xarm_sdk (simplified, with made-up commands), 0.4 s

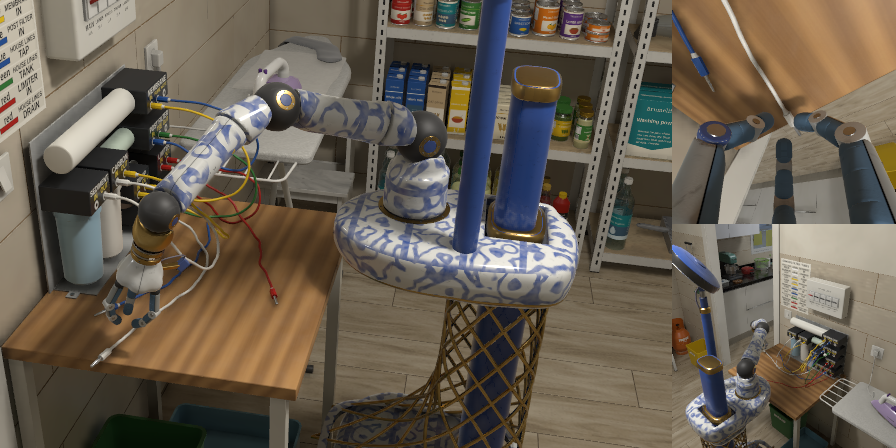R 565 428 83, 31 0 -95, -31 95 -10, 24, tips 0 -20 147, 17 10 146, -17 10 147. Base. Camera -39 1747 1075, 14 -87 -48, -98 -18 4
arm.set_servo_cartesian([565.3, 427.9, 83.4, -174.0, 16.8, -160.4])
arm.set_gripper_position(144)
arm.move_thumb(0.0, -20.3, 147.0)
arm.move_index(17.1, 10.2, 146.3)
arm.move_middle(-17.3, 10.0, 146.6)
base.move(0.0, 0.0, 0.0)

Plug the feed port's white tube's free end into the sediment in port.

arm.set_servo_cartesian([572.8, 429.2, 73.3, -174.0, 16.9, -160.9])
arm.move_thumb(0.0, -20.6, 146.9)
arm.move_index(17.5, 10.6, 146.2)
arm.move_middle(-18.2, 10.8, 147.0)
base.move(0.2, 0.0, 0.0)
